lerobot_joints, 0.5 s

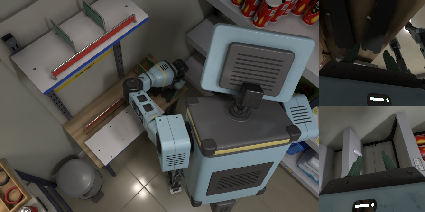R joints 25 21 -47 111 -64 -59 -12, 498 -143 124, 99 -13 -7, 7 -1 100, 55. L joints 88 23 -93 88 -104 96 23, 428 142 43, -24 25 -94, -71 -71 -1, 69. Torso joints 447. Base. Camera -185 391 1417, 36 -12 -92, -17 -98 6
{"right_j1.pos": 25.2, "right_j2.pos": 20.8, "right_j3.pos": -47.0, "right_j4.pos": 111.2, "right_j5.pos": -63.7, "right_j6.pos": -59.1, "right_j7.pos": -11.5, "right_grip.pos": 50, "left_j1.pos": 88.3, "left_j2.pos": 23.2, "left_j3.pos": -93.0, "left_j4.pos": 88.4, "left_j5.pos": -104.2, "left_j6.pos": 96.4, "left_j7.pos": 22.7, "left_grip.pos": 63, "t1.pos": 447.1, "forward.pos": 0.0, "left.pos": 0.0, "turn_left.pos": 0.0}

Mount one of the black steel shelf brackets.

{"right_j1.pos": 25.2, "right_j2.pos": 20.7, "right_j3.pos": -47.1, "right_j4.pos": 111.2, "right_j5.pos": -63.7, "right_j6.pos": -59.1, "right_j7.pos": -11.5, "right_grip.pos": 50, "left_j1.pos": 88.2, "left_j2.pos": 18.1, "left_j3.pos": -92.8, "left_j4.pos": 79.9, "left_j5.pos": -104.3, "left_j6.pos": 95.6, "left_j7.pos": 19.9, "left_grip.pos": 63, "t1.pos": 447.1, "forward.pos": 0.0, "left.pos": 0.1, "turn_left.pos": 0.0}
